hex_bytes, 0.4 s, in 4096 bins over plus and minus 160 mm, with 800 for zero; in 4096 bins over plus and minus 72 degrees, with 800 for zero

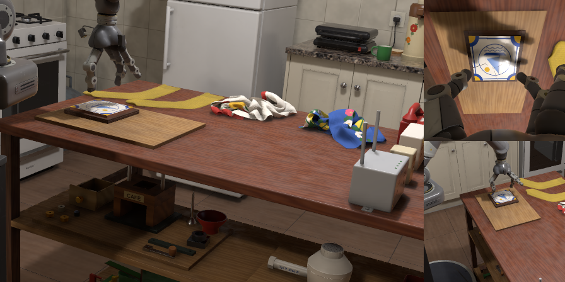R -289 445 1964, 1 100 1, 52 -1 85, 99, tips 0 -62 176, 30 124 158, 0 60 178, -30 123 159. Camera 560, 2 30 96, 100 -8 0

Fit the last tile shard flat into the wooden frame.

7FB80C7E780F8087FE57D80080080080080080080080080080080F7F8
